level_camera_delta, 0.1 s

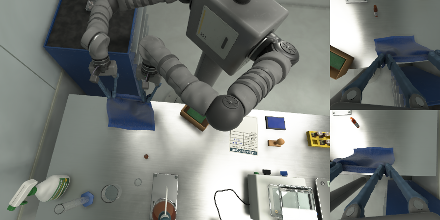R -219 768 335, 3 91 -41, -100 0 -8, 4. L -58 768 317, -12 92 -37, -95 0 32, 4. Camera 935, 3 95 32, 100 -3 0

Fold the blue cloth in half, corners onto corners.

R500470500501500500499 L500470499501500500498
